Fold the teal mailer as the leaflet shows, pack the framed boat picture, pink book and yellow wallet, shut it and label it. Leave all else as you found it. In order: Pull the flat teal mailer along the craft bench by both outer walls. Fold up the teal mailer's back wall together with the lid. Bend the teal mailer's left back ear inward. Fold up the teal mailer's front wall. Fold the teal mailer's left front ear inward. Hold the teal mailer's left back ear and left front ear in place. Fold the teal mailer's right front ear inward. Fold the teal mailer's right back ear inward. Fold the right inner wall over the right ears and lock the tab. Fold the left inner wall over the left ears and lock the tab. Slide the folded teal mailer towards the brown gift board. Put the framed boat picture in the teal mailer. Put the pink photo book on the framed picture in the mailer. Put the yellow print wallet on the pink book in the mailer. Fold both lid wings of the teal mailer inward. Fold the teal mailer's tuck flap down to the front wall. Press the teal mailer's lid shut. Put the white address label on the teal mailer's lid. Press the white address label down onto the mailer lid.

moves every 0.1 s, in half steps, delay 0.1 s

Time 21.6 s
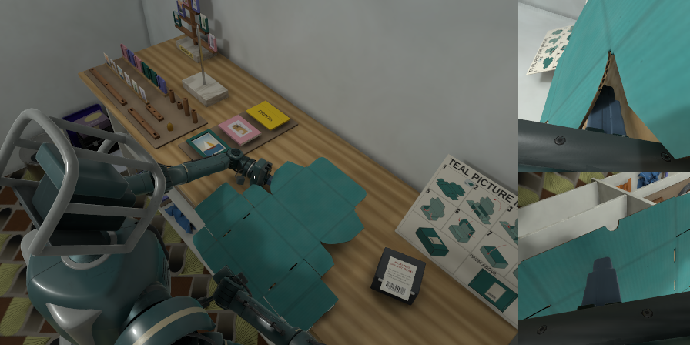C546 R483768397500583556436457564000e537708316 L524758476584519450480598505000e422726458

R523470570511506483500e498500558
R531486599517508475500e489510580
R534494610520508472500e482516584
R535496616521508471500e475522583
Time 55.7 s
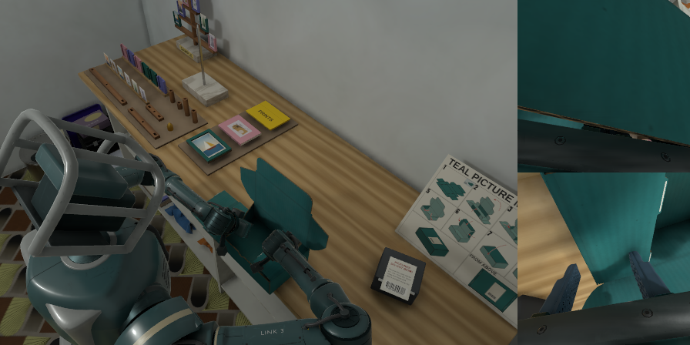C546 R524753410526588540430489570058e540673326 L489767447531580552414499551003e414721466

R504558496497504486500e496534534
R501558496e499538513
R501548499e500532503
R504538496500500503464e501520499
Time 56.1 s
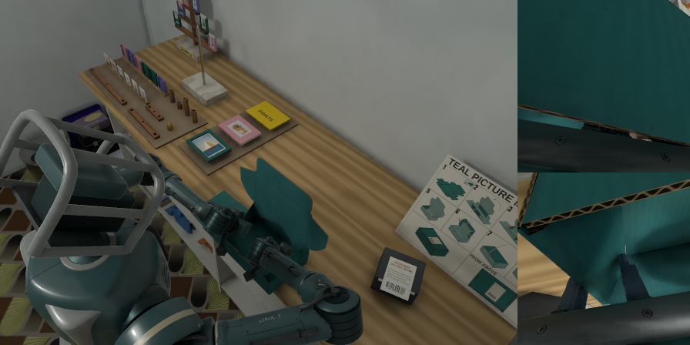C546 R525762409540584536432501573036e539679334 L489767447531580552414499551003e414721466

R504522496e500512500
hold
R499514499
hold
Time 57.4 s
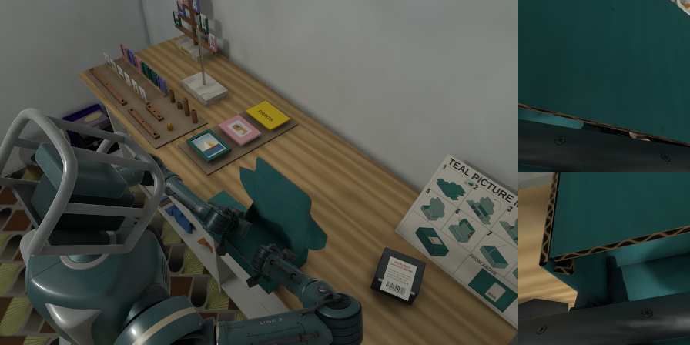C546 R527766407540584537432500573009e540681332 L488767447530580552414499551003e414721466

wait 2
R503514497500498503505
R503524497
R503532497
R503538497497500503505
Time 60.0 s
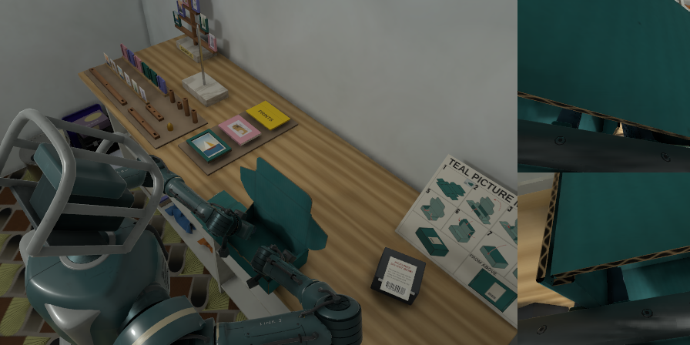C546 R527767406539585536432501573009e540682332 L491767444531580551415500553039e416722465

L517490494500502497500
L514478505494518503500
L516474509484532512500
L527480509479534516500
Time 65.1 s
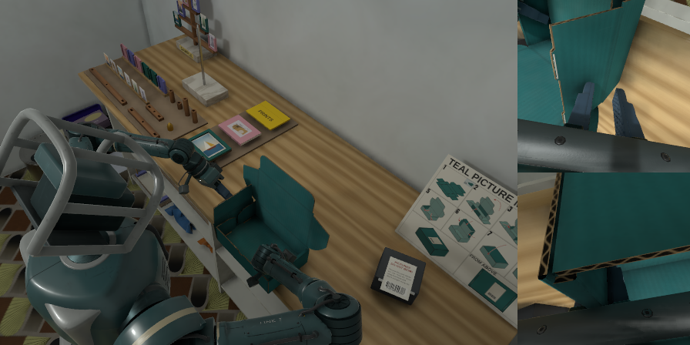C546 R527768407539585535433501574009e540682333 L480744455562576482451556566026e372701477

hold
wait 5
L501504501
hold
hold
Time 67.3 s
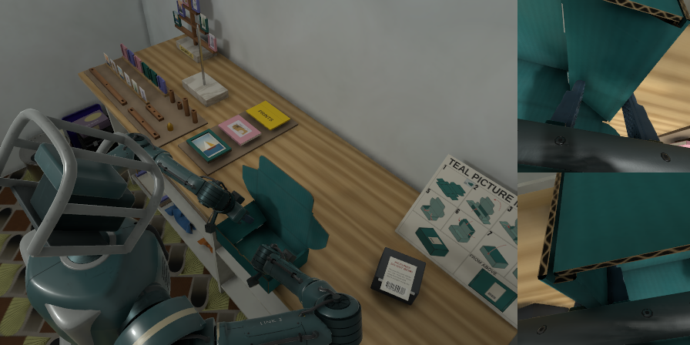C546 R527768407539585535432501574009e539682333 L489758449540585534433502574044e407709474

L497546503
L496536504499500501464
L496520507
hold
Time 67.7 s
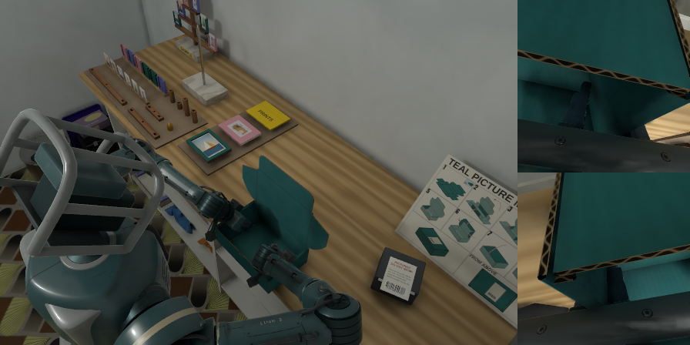C546 R527768407539585535432501574009e540682333 L488766450540584537432500574030e405713473

hold
hold
L501512499
L503510497
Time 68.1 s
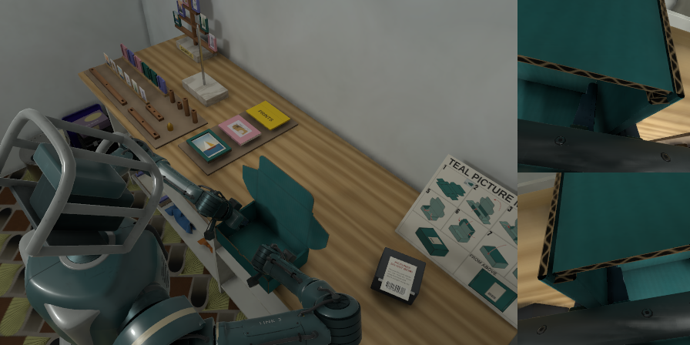C546 R527768407539585535432501574009e540682333 L487766451540584537432501573013e404712473

L503506497
L501506499
L499504501
L497502503
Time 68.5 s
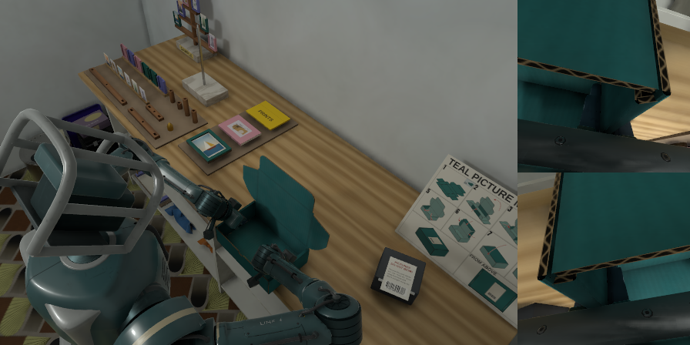C546 R527768407539585535432501574009e540682333 L487766451540584537432500574009e403712473

hold
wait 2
L500512503499500501505
L500522503
L499530504
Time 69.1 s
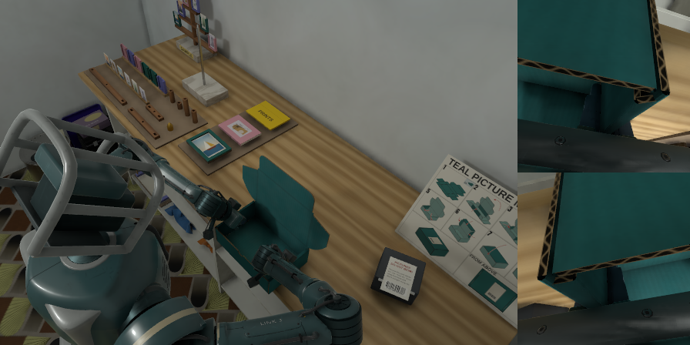C546 R527768407539585535432501573009e540682333 L486766451540584537432500574009e403712473

L499538504499500501505
L499536504
L499532504500500500505
L500532506500500500500
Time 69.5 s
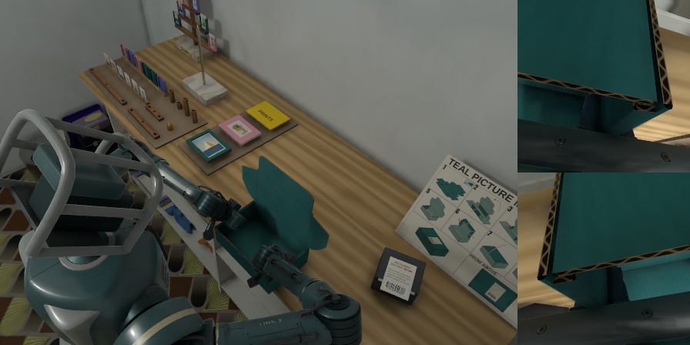C546 R527768407539585535432501573009e540682333 L486767451539585536432500574009e403713473

hold
hold
hold
R499506501 L502516504e499498501
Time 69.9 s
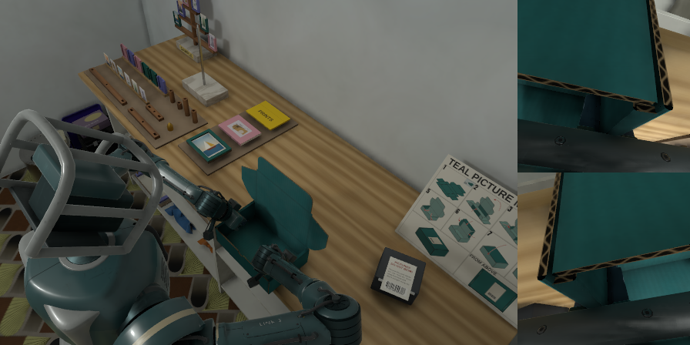C546 R527768407539585535432501573009e540682333 L486767451539585536432500574009e403713473

R503494503 L504502504
R514486499 L514492502
R527484497503502500500 L527484500500502500500
R534490493501504501500 L538486500500502500500
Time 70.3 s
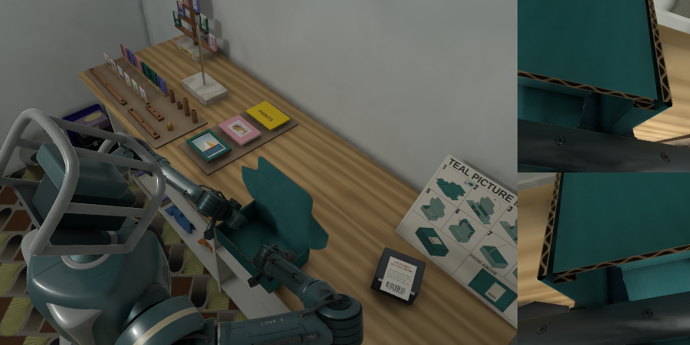C546 R528767407540585535432501574009e540681332 L488767451540585536433500574009e404712474

R541496491 L548494498500504500500
R544500491499504501500 L552500496499504499500
R541500491499504501500e501490487 L549500497500504500500
R524500495 L532498497
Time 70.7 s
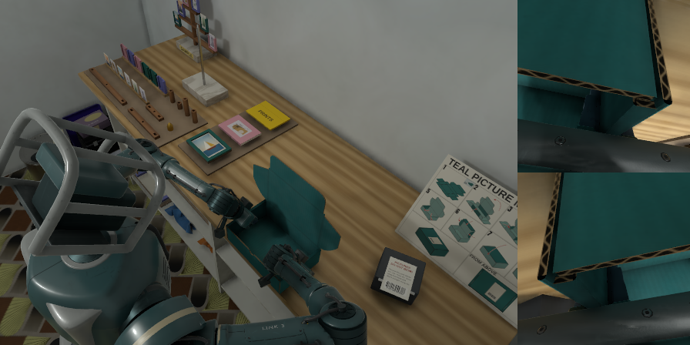C546 R536765405540585534434501575009e540680327 L497765451540585534435500576009e411712472

hold
L503498500500500497500
R497500500 L500500500
hold
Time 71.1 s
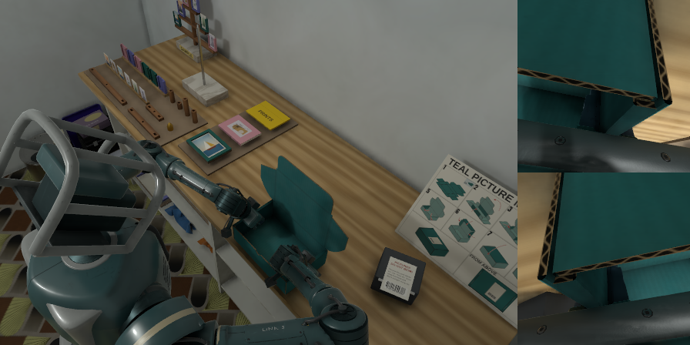C546 R540765404541585534435501576009e541679326 L501765451540585534436500577009e414712471

hold
B501503500
B503509500
B506515500
R497502503499500501500 B508521500
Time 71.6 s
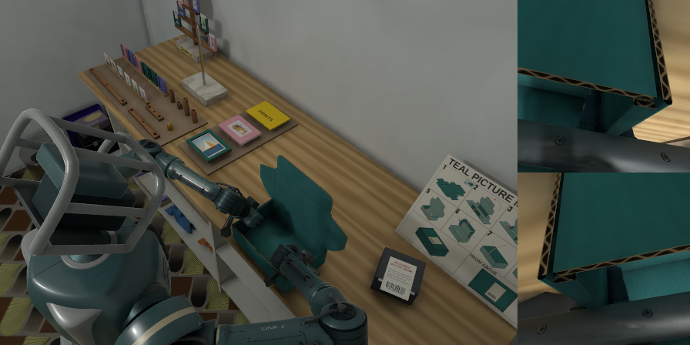C546 R539765406541585534435501576009e540679328 L500765452541585534436500577009e414712472

R499502501 B510526500
B511530499
B512533499
B513535500
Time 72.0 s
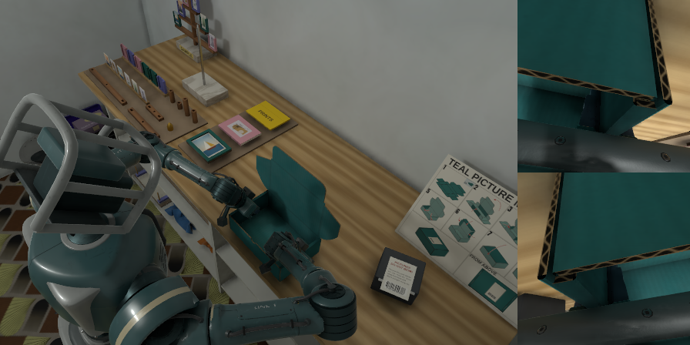C546 R535765416541585534435501576009e536679338 L496765462541585534436500577009e410712483

B513536500
B513536500
B513534500
B512532500
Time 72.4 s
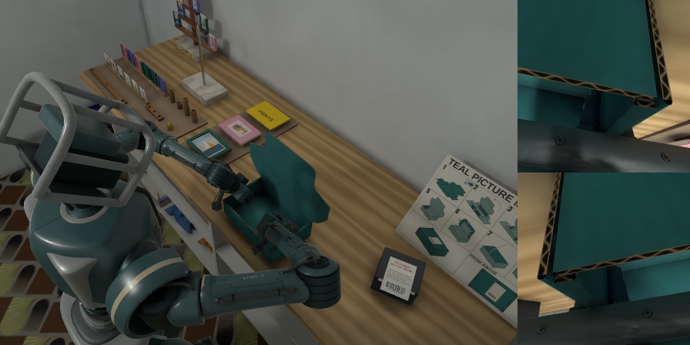C546 R530765431541585533435501576009e530679353 L491765478541585534436500577009e404712498

B510528499
B508524499
B507519500
B505513500
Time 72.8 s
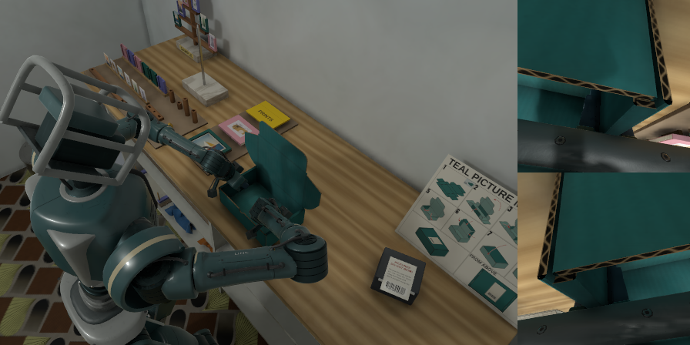C546 R525765443541585533436501576009e526679365 L486765490541585534436500577009e400712510

B503506500
hold
hold
hold
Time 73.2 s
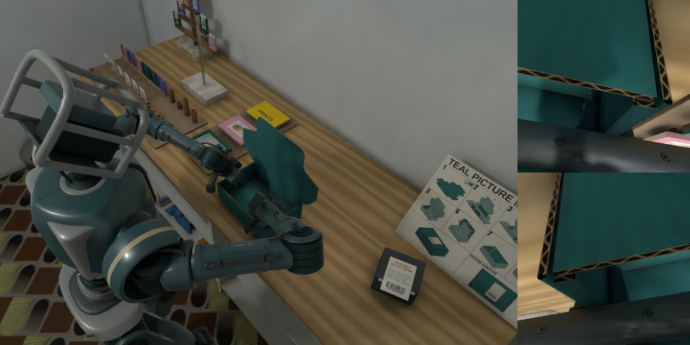C546 R524765447541585533435501576009e525679369 L485765493541585534436500577009e399712513

hold
R500502500500500500523 L500502500500500500523
R500510500 L500510500
R500518500 L500520500
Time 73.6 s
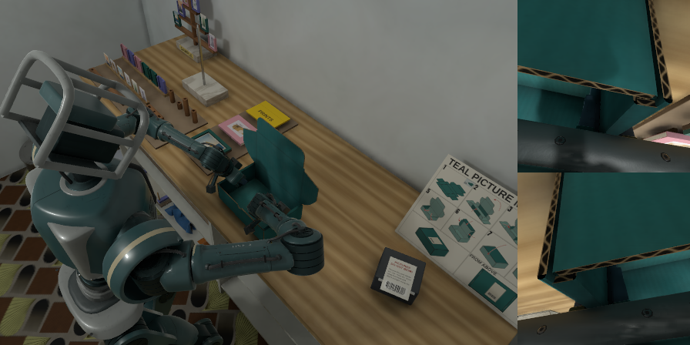C546 R524766447541585533436501576009e525679369 L485765493541585534436500577014e399712513

R500514500 L499518501
R500504500
R501502499 L497502500
R500494497 L497494500
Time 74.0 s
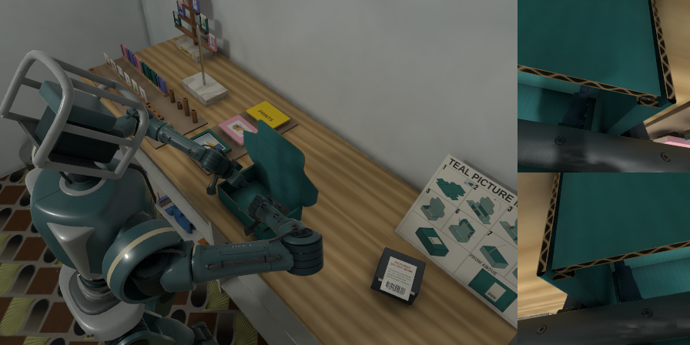C546 R524767447540585533435501576030e525680369 L486767493541585534436500577032e399713513

R493460493 L491462495
R484424488e499454477 L484426488
R481406482e497442470 L479406484
R484406479500496500500e495446458 L475410486504502501540
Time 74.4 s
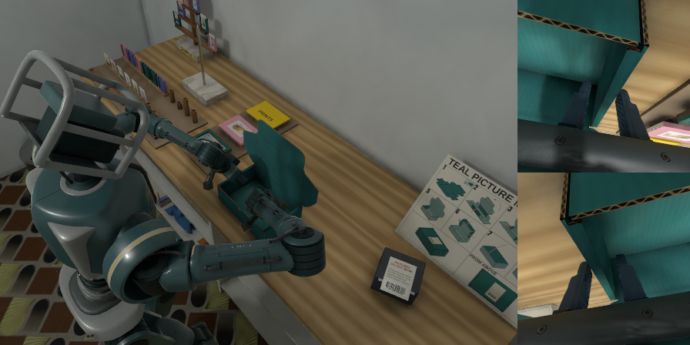C546 R522757445541585534435501576032e525675366 L483757491541585534436500577032e398710514

R507418471503472500500e493458413 L461444510522514506500
R527432462507446501500e486472370 L444480535542526511500
R534444460510438501500e477484368 L441498544547530513500
R531450463510442498500 L447500541544530514500
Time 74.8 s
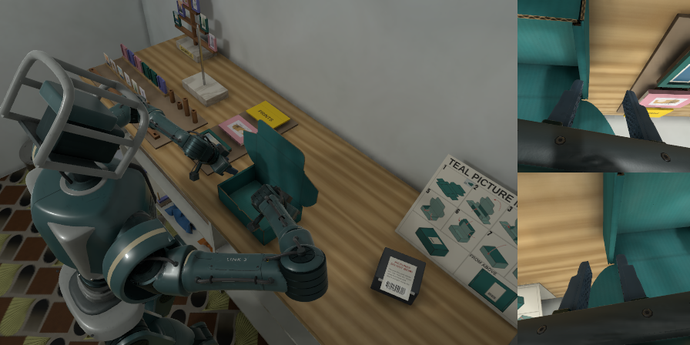C546 R524740438530584545418498558032e523666349 L474747495542579545447482583055e394703518

R531454472508446497500 L449500540543528512500
R532458480507448498500e482516437 L452500538542526511500e458478513
R531462487507448498508e488530457 L453498533539524511500
R531466493507446498500e496538475 L452498535540526512500
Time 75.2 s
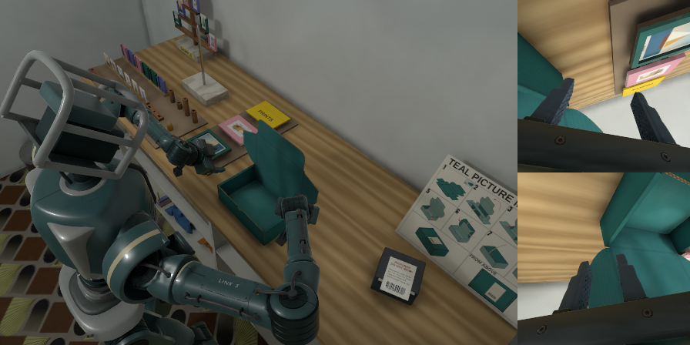C546 R530731433510581558403496522033e518667329 L463747503546567558466452581072e385699521

R534466501507442498500e507538504 L448498539543528512500
R537466512507436498500e517532529 L445498542547530513500
R541468527508432500500e527518563 L441498544550532513500
R543472534511430499500 L438496544553534513500
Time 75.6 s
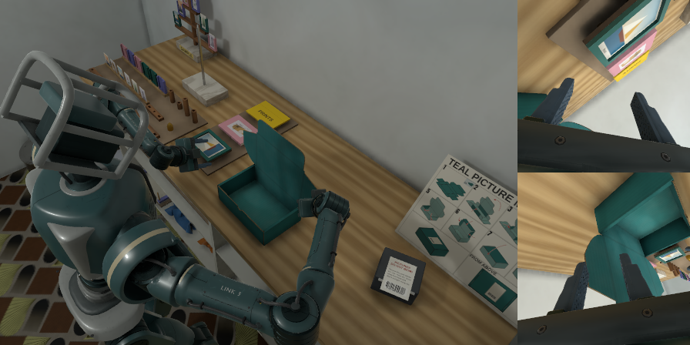C546 R538724434483578561402495479040e519675329 L452746511554551567489426566072e372695523

R543472539511432499500 L440496542553532513500
R538478535510440498500 L442496539550532513500
R524486522507464498500 L442496539551534512500e382488463
R509496505501486499500 L444496535549532512500e392490455
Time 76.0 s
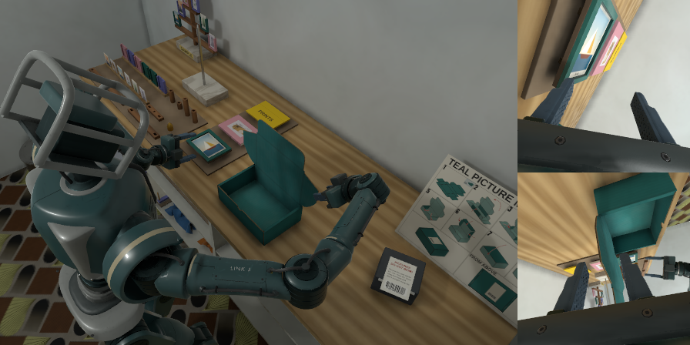C546 R546719442456573552422498437040e525677350 L439745520567532567509407534072e351692520

R503498497 L463498520530520509500e435494468
L489496506511506502500
hold
L503500500500500500500
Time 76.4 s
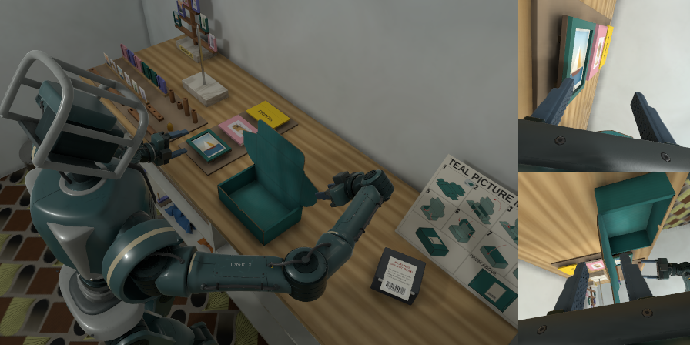C546 R546718442455573551424498435040e525677354 L433745523573523564517403515072e336691514

L500500500
hold
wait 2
L500498500
R501498499 L499498499
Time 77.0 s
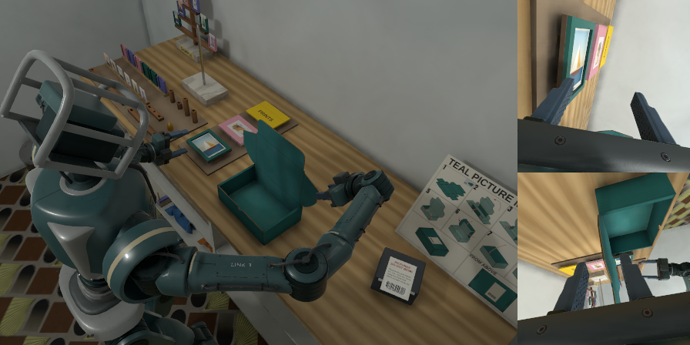C546 R547718441455573551424498435040e525677354 L433745523573523564517403515072e336691514

hold
hold
hold
L513526512
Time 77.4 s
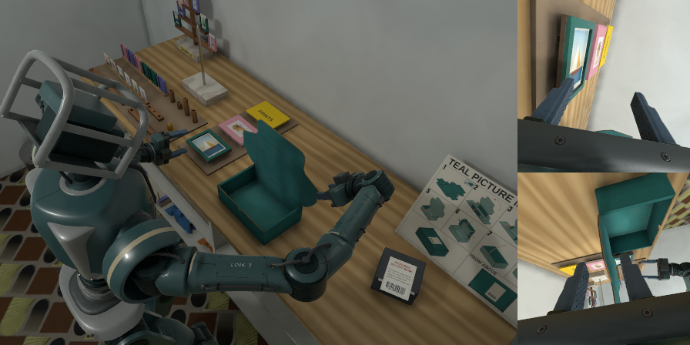C546 R547718441455573551424498435040e525677354 L433745523573523564517403515072e335690514

L524550522500502500500
L526554521500504500500
L519546515
R499500499 L510536507
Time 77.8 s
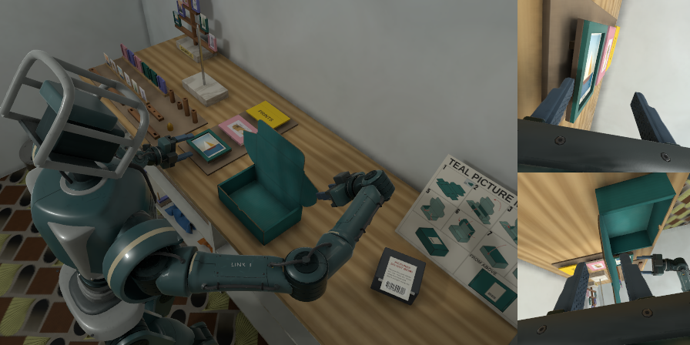C546 R547718441455573551424498435040e525677354 L437754527575522563517403514072e342694516

L504526504
L501516501
L500506500
hold
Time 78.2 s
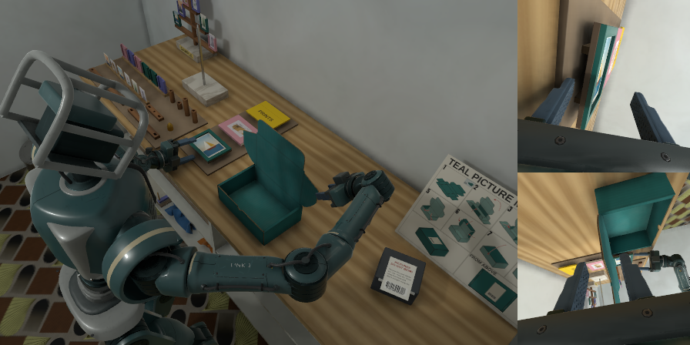C546 R547718441455573551424498435040e525677354 L438758528575522563517402514071e345697517

hold
L500498500
L501494501
L503492503
L506494505
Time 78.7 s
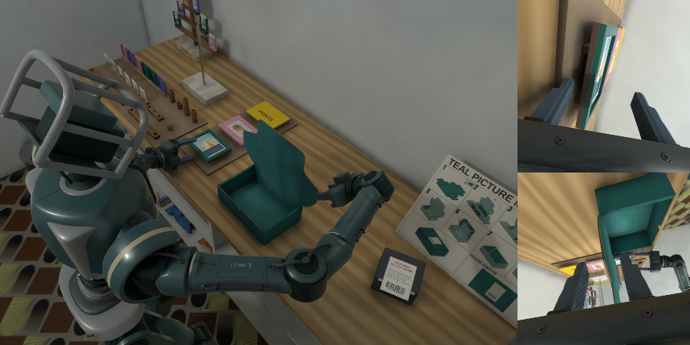C546 R547718441455573551424498435040e525677354 L438758528575523563517403514072e345697517

L513498512
L522500517e517498508
L525500520e522498509
L523500519
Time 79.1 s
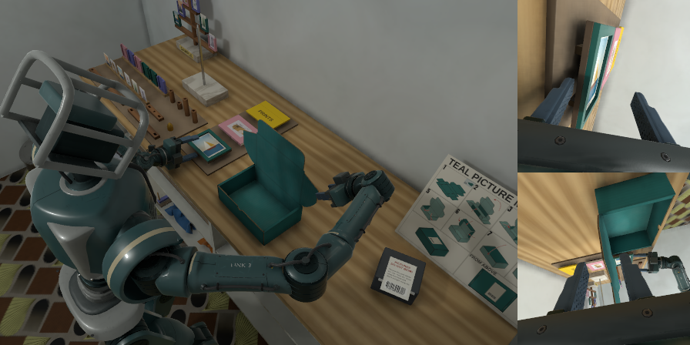C546 R547718441455573551424498435040e525677354 L441757530575523563517403514072e347696518

L513500512
L504500504500500500460
L500500500500500500460
L500500500500500500460
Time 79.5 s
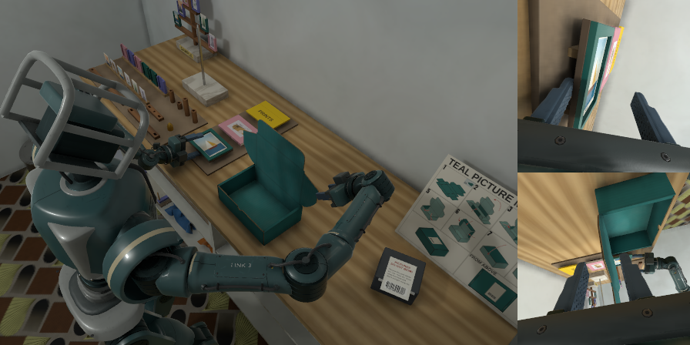C546 R547718441455573551424498435040e525677354 L444757533575523563517403514069e349696519

L500500500500500500460
L500500500500500500460
L500500500500500500466
hold
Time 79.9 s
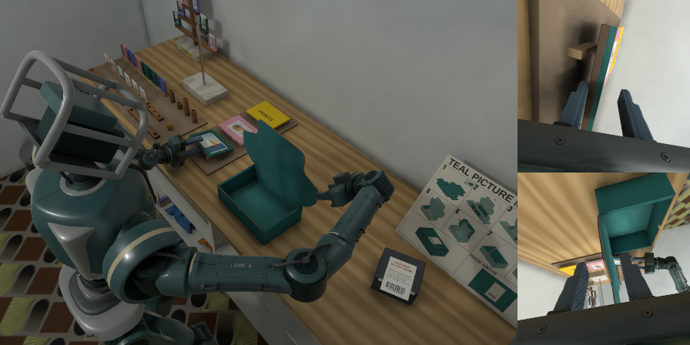C546 R547718441455573551424498435040e525677354 L444757533575523563517403514033e349696519

hold
hold
hold
L500494500
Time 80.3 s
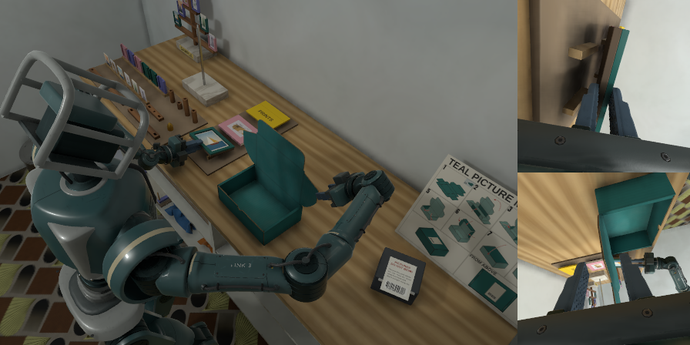C546 R547718441455573551424498435040e525677354 L444757533575523563518403515015e349696519

L499476499499500501500
L494456495496500504500
L480440487485500516500
L468436476479500526500
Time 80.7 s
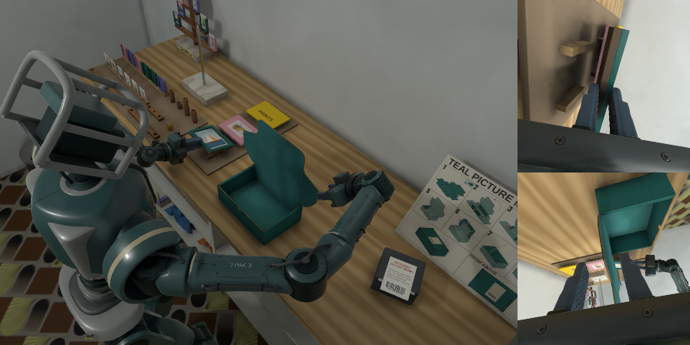C546 R547718441455573551424498435040e525677354 L444753532574525562520403516014e346694518

L475452474483502522500
L491480486
L499498499
hold
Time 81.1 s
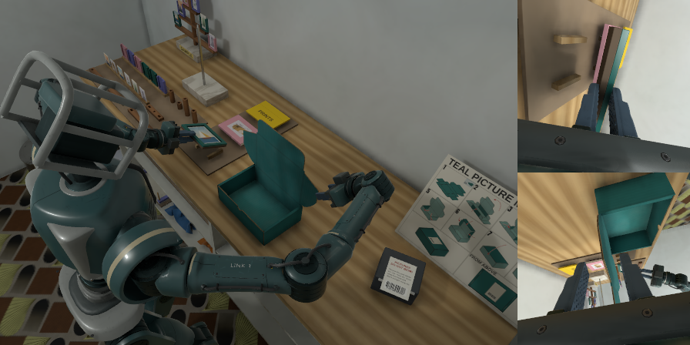C546 R547718441455573551424498435040e525677354 L439743528570543558533410527014e335687514

L501500499
L524488473494496503500
L555474440489494509500e587498539
L574466416488494513500e627494548
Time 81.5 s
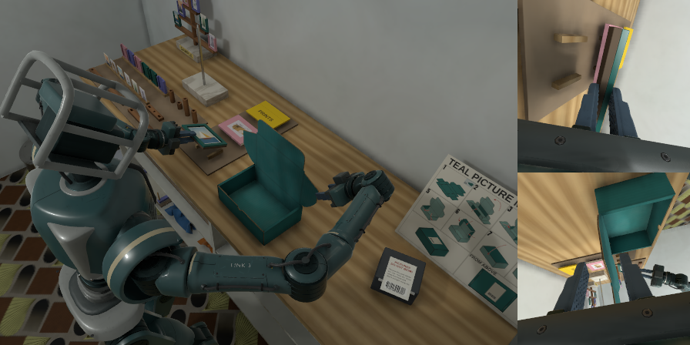C546 R546718441455573551424498435040e525677354 L440743527569544558533410529014e338687515

L575466412489494515500e646490542
L575472412491496510500e651492527
L575476409492500509500
L575482406495504506500
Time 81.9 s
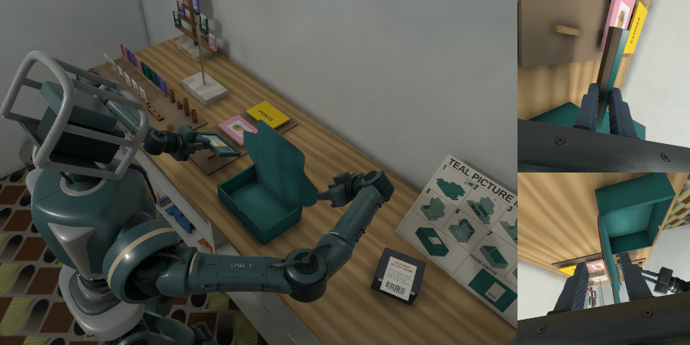C546 R547718441455573551424498435040e525677354 L456736509561555557540416537014e367686524

L575488406496508502500
L576496405497512500500e625508470
L576498402500514500500e621502462
L575502400501514499500
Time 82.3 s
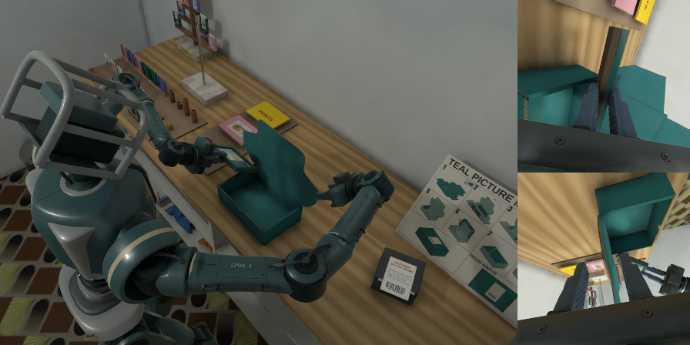C546 R547718441455573551424498435040e525677354 L472733489562559552545419538014e395687521

L575504403500514497500
L569512419499510499500
L558526439499504501500
L548544465496496504500e550522457
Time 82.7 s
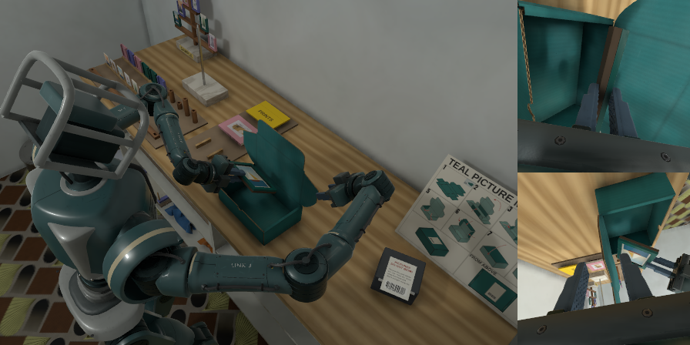C546 R547718441455573551424498435040e525677354 L488735469566558547548419534014e417690510

L542558487495488506500
L531560499496486504500
L520554502499490501500
L510546504503496497500
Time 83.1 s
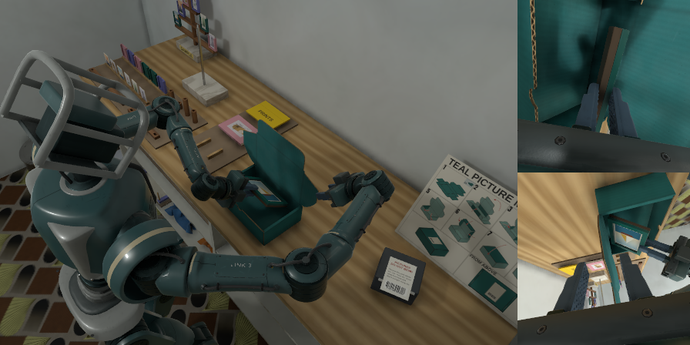C546 R547718441455573551424498435040e525677354 L497746465561562549548422539014e426696501

L504540504504498496515
L503524503501500499500
L501508501497500503500
L503500503495500506500
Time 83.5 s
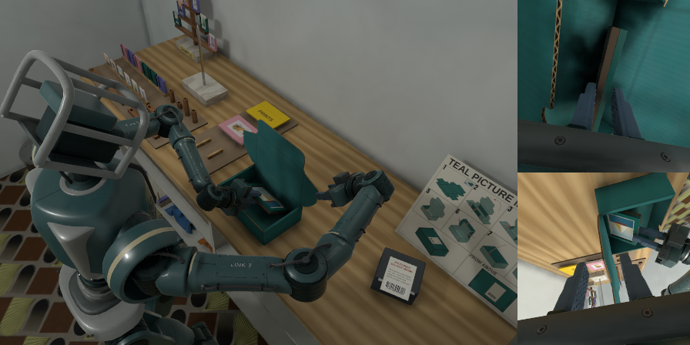C546 R547718441455573551424498435040e525677354 L498754465561561551546420539025e427701499

L503502503492500509513
L501506501489500512500
L500510500488500513500
L499514501488500516500
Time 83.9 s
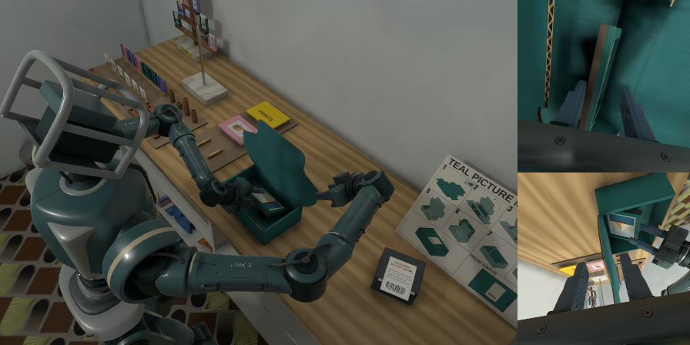C546 R547718441455573551424498435040e525677354 L499754466557567548551426544043e426700500

L500516500487500518513
L501518501484500518500
L501520501482500519500
L501520501482500519500
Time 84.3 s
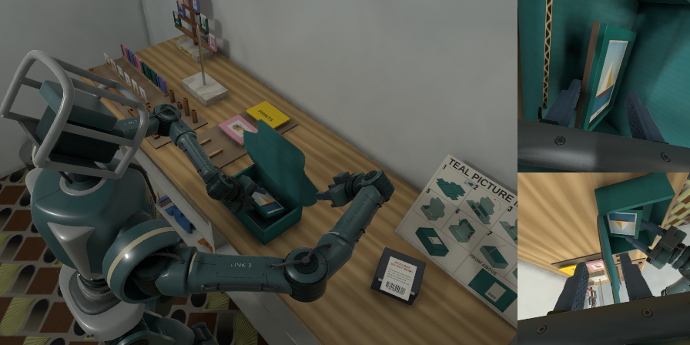C546 R547718441455573551424498435040e525677354 L499758466548578540559438551056e426701501

L501520501484500518514e504494498
L503520503485500519500e501500499
L503520503485502519500e504502496
L501522501484502518500
